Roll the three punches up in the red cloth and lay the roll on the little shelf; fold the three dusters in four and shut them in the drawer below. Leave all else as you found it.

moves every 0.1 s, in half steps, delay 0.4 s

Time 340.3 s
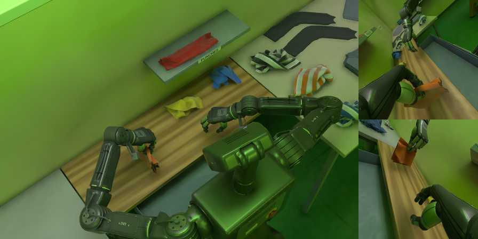C557 R513887491480598503403480512034t515522624i524571625m506572625r490540566l479539560e621840478 L448874459500600500418500443002t516467625i525451625m508450626r490457556l478458551e411841377

hold
hold
hold
hold
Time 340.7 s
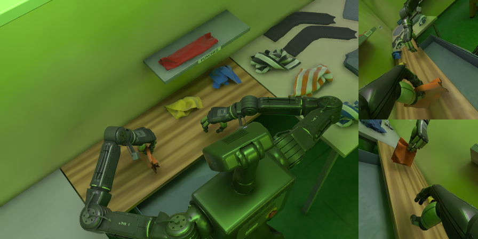C557 R513887491480598503403480512034t515522624i524571625m506572625r490540566l479539560e621840478 L448873459500600500418500443002t516467625i525451625m508450626r490457556l478458551e411841377

hold
hold
hold
hold
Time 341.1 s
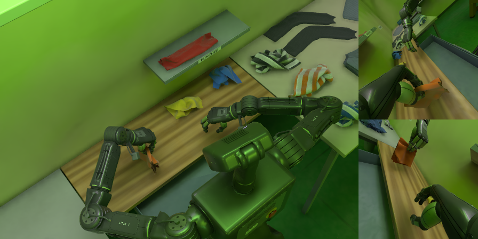C557 R513887491480598503403480512034t515522624i524571625m506572625r490540566l479539560e621840478 L448874459500600500418500443002t516467625i525451625m508450626r490457556l478458551e411841377

hold
hold
hold
R491500492499498502500 L496510500501500498500
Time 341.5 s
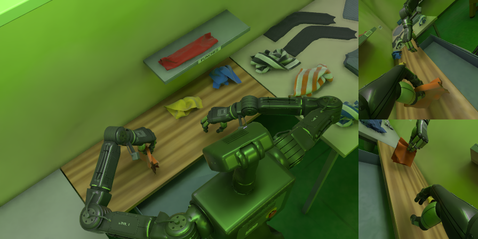C557 R513887491480598503403480512034t515522624i524571625m506572625r490540566l479539560e621840478 L448874459500600500418500443002t516467625i525451625m508450626r490457556l478458551e411841377

R478502486500496504500 L492522502504498497500
R468502480500494504500 L486532504505498496500
R463504477500492504500 L480538503506498494500
R459504475502490505500 L479536500505498491500
R459504475502492505500 L477534496506498490500
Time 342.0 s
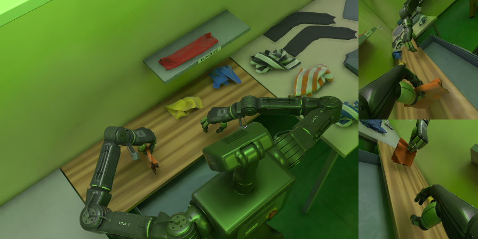C557 R512887490479598502403479511034t515522624i524571625m506572625r490540566l479539560e620843478 L448875459501600500418501443002t516467625i525451625m508450626r490457556l478458551e412842376

R461504476499492506500 L474528492509496489500
R461504476499492506500 L470526488511496488500
R459504475501490507500 L469522485511496488500
R459504475502492505500 L469522482510498487500
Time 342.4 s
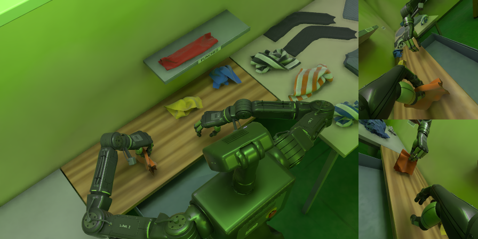C557 R504889486475597501403475505034t515522624i524571625m506572625r490540566l479539560e613851479 L444883460506600504419507442002t516467625i525451625m508450626r490457556l478458551e413847373

R460504477500492504500 L470522481510498487500
R460504477499492506500 L472522480510498487500
R461506476499492506500 L475522479511498485500
R461504476501492507500 L477522480511500485500
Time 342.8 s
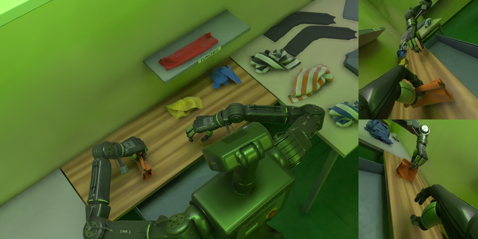C557 R495890481471596499404471499034t515522624i524571625m506572625r490540566l479539560e606858479 L438889458515598511422519441002t516467625i525451625m508450626r490457556l478458551e413852366

R463504477501490507500 L477520480511500488500
R463504477501490507500 L477518480511500488500
R460504477500492504500 L478520478510500487500e505510487
R461504476500492504500 L476520477511500485500
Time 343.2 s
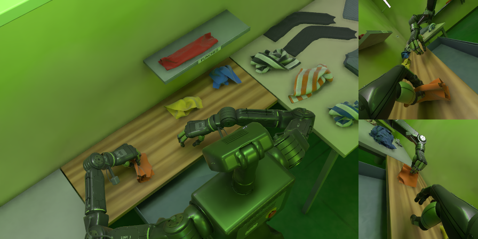C557 R486892476468595497406467494034t515522624i524571625m506572625r490540566l479539560e598864479 L432894454525595519425532442002t516467625i525451625m508450626r490457556l478458551e415856361

R463506477501492507500 L472518477511500485500
R463504477501492507500 L473516478510500487500
R465502480499492506500 L475514479509500489500
R470502483500494504500 L480512479508500491500
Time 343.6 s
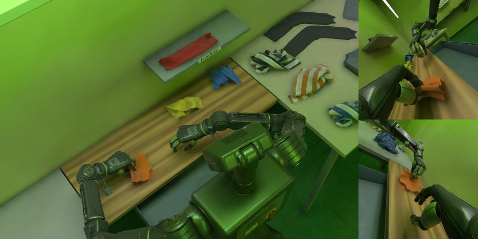C557 R477893471464593494408464487034t515522624i524571625m506572625r490540566l479539560e590868479 L427898450534590526429543445002t516467625i525451625m508450626r490457556l478458551e416859358

R478504486500496504500 L484510484507500492500
R484502488501496503500 L488506489506500494500
L494502494
R499498497 L499498497
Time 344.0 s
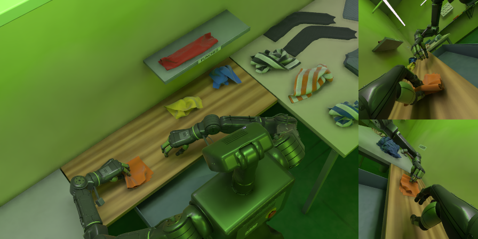C557 R469894467461592492410460482034t515522624i524571625m506572625r490540566l479539560e583871478 L421902446542584533433554448002t516467625i525451625m508450626r490457556l478458551e418861357

R503498499
R503498499499500502500
hold
hold
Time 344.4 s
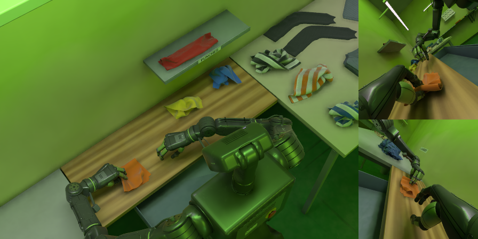C557 R465895465460591491411459480034t515522624i524571625m506572625r490540566l479539560e580872478 L419903444545582536435558450002t516467625i525451625m508450626r490457556l478458551e419862358

hold
hold
hold
L503496502
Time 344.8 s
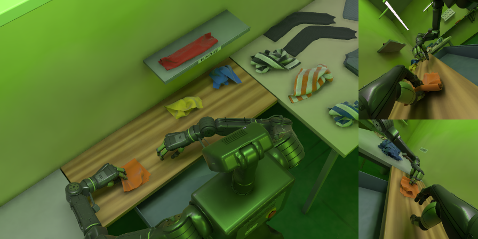C557 R465895465459591491411458480034t515522624i524571625m506572625r490540566l479539560e581872478 L419903444545582535435557450002t516467625i525451625m508450626r490457556l478458551e419862358

R503498499
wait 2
R493498496499496506500t500503500i500497500m500497500
R480500491495492513500t501506500i500498500l500500499
R467504486492486518500t500503500i500498500l500499500
R460506485492484523500t500507499i500497500m500496499r500500499l500500499
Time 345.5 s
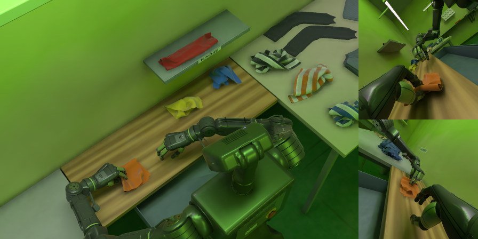C557 R466895465459591491411458480034t515522624i524571625m506572625r490540566l479539560e581872478 L419903444545582535435557450002t516467625i525451625m508450626r490457556l478458551e419862358

R457508483492484526500t500498500i500501500m501500500r500500501l501500500
R454508483492484526500t500506499i500497499m500497499r500500499l500500499
R453510482491484525500t500497501i500501500m500501501r500500501l500500501
R452510480492484523500
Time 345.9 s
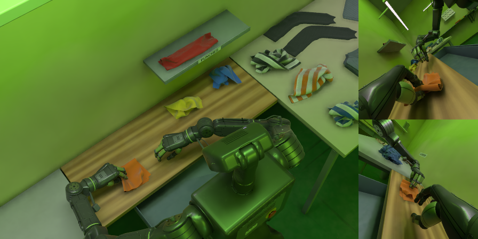C557 R460895463451586484418448475027t515526624i524568625m506569625r490540566l479539560e577873477 L419903444545582535435557450002t516467625i525451625m508450626r490457556l478458551e419862358

R454508479496490516500
R461508480m500501500
R469506485 L503498499
R479504488
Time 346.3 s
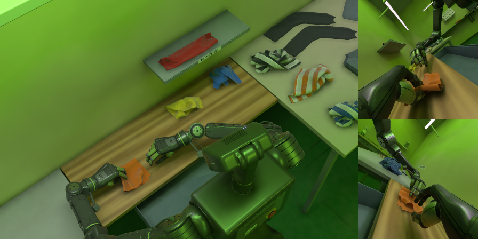C557 R449898459439574472432433470024t515528624i524567625m506567625r490540566l479539559e566880469 L419903444545582535435557450002t516467625i525451625m508450626r490457556l478458551e419862358

R490502494
hold
hold
hold
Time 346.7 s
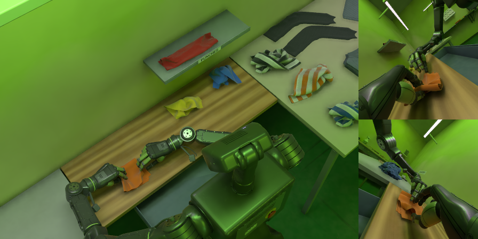C557 R440899455437571469436430469028t515526624i524568625m506568625r490540566l479539560e558882466 L419903444545582535435557450002t516467625i525451625m508450626r490457556l478458551e419862358

hold
R497500498
R490500494
R483500490
R480500486
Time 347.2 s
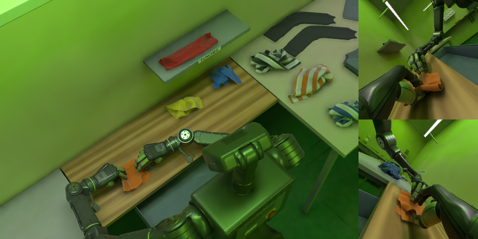C557 R439900454437571469436430469028t515526624i524568625m506568625r490540566l479539560e558882466 L419903444545582535435557450002t516467625i525451625m508450626r490457556l478458551e419862358

R479498484
R480496479
R486490480
R496486482e496494507
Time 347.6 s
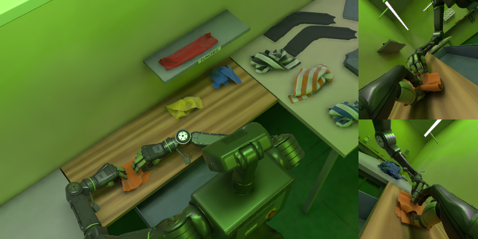C557 R436900453437571469436430469028t515526624i524568625m506568625r490540566l479539560e554882464 L419903444545582535435557450002t516467625i525451625m508450626r490457556l478458551e419862358

R505484482
R513484485
R517488486
R520492488
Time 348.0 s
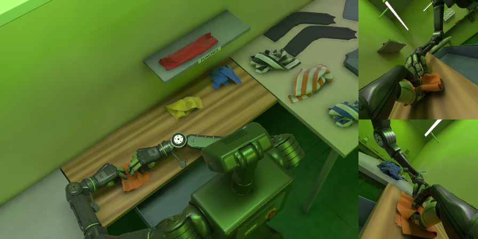C557 R432899449437571469436430469028t515526624i524568625m506568625r490540566l479539560e551881464 L419903444545582535435557450002t516467625i525451625m508450626r490457556l478458551e419862358

R519494490
R516496493
R509498496
hold
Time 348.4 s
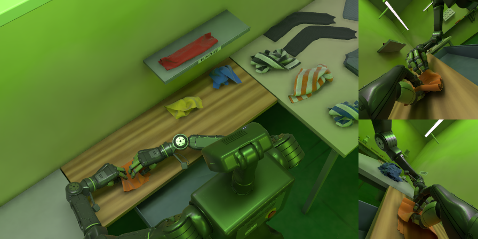C557 R435897446437571470436430469028t515526624i524568625m506568625r490540566l479539560e554881465 L419903444545582535435557450002t516467625i525451625m508450626r490457556l478458551e419862358

hold
hold
R511502501
R520508502
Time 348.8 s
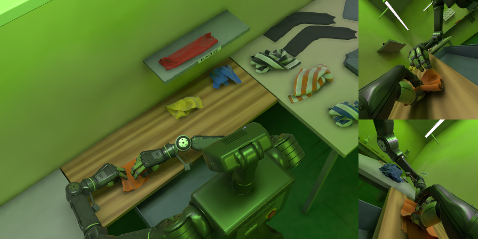C557 R437897445437571470436430469028t515526624i524568625m506568625r490540566l479539560e556881466 L419903444545582535435557450002t516467625i525451625m508450626r490457556l478458551e419862358

R526512503
R531512506
R535508508
R535504511
R534498512
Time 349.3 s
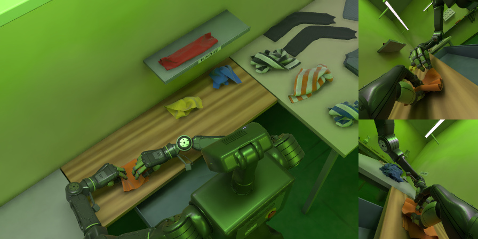C557 R439898445437571470436430469028t515526624i524568625m506568625r490540566l479539560e559882465 L419903444545582535435557450002t516467625i525451625m508450626r490457556l478458551e419862358

R534498512
R531496510
R528494511
R521494507
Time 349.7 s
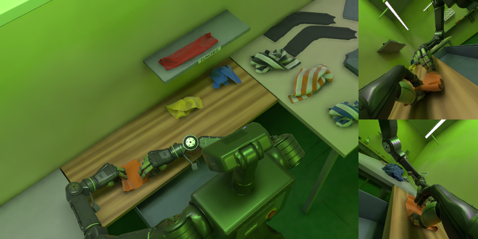C557 R446900447437571470436430469028t515526624i524568625m506568625r490540566l479539560e566883465 L419903444545582535435557450002t516467625i525451625m508450626r490457556l478458551e419862358

R517496507
Re507496508
R504496500
hold
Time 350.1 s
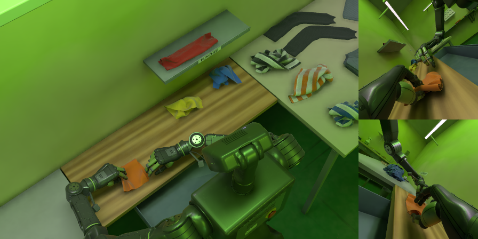C557 R452900450437571470436430469028t515526624i524568625m506568625r490540566l479539560e571883466 L419903444545582535435557450002t516467625i525451625m508450626r490457556l478458551e419862358

hold
R519490515503506495500t500497500i500503500m500502500
R537480532504512489500m500503500
R555470549504516484500
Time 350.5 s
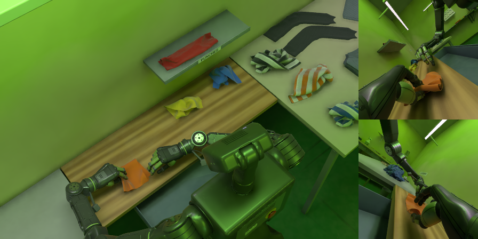C557 R453899450437571469436430469028t515526624i524568625m506568625r490540566l479539560e572882467 L419903444545582535435557450002t516467625i525451625m508450626r490457556l478458551e419862358

R564468557505518480500
R566470562506520478500
R564472561506520478500
R563478563507520476500
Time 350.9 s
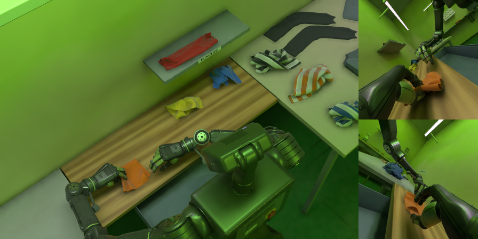C557 R458897455439575475430434472033t515523624i524571625m506571625r490540566l479539560e580876474 L419903444545582535435558450002t516467625i525451625m508450626r490457556l478458551e419862358

R564482566507520476500
R563488568505520480500
R561494567504520481500
R561498567501520482500
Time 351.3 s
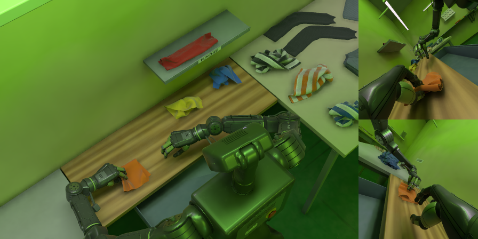C557 R472891469449585487417447480034t515523624i524571625m506571625r490540566l479539560e593864481 L419903444545582535435557450002t516467625i525451625m508450626r490457556l478458551e419862358

R561498571500520484500
R560500573499520486500
R557502574499518486500
R555504574500518484500
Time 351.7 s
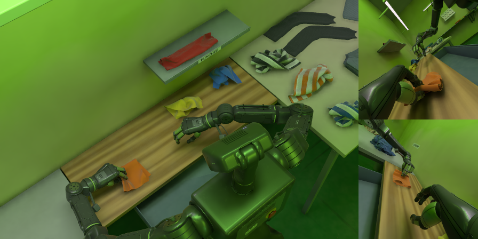C557 R486890484461592496408461492034t515523624i524571625m506571625r490540566l479539560e603855483 L419903444545582535435557450002t516467625i525451625m508450626r490457556l478458551e419862358

R554502576502520485500
R549504569501518487500
R542504560500514488500
R534504546500512491500
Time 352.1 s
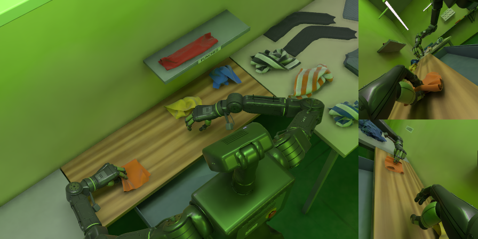C557 R499890500472596500404472506034t515523624i524571625m506571625r490540566l479539560e610848483 L419903444545582535435557450002t516467625i525451625m508450626r490457556l478458551e419862358

R524504534501510494500
R514502517500504496500
hold
hold
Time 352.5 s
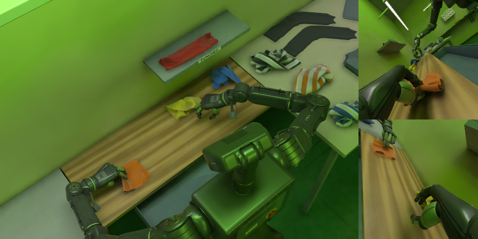C557 R509891514481598503404481518034t515523624i524571625m506571625r490540566l479539560e612844483 L419903444545582535435557450002t516467625i525451625m508450626r490457556l478458551e419862358

hold
hold
hold
R499498497
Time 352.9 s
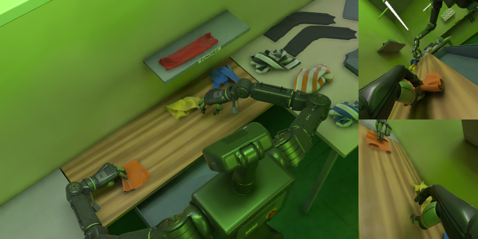C557 R512892518483599504404483521034t515523624i524571625m506571625r490540566l479539560e612844483 L419903444545582535435557450002t516467625i525451625m508450626r490457556l478458551e419862358

hold
R499498497
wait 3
L510480503494502506500
L518458508489500515500
L527442513486500522500
L535436515482500524500e474456492
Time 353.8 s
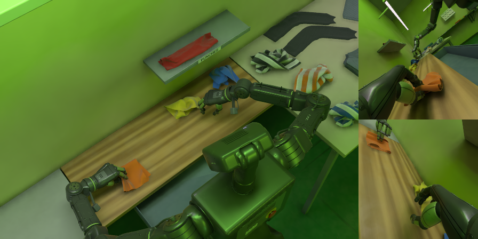C557 R511892518483599504404483520034t515523624i524571625m506571625r490540566l479539560e612844483 L419903444545582535435557450002t516467625i525451625m508450626r490457556l478458551e419862358

L540440518479500525500e475452504
L543446517481500526500
L548456516484500521500
L553464512488500516500
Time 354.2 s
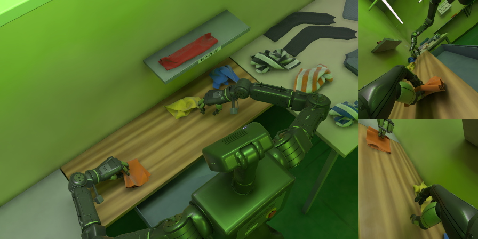C557 R511892518483599504404483520034t515523624i524571625m506571625r490540566l479539560e612844483 L424893447533591526428542445002t516467625i525451625m508450626r490457556l478458551e414856355

L561470507490500513500
L564472504491500511500
L571474501492500509500
L574478498492500509500
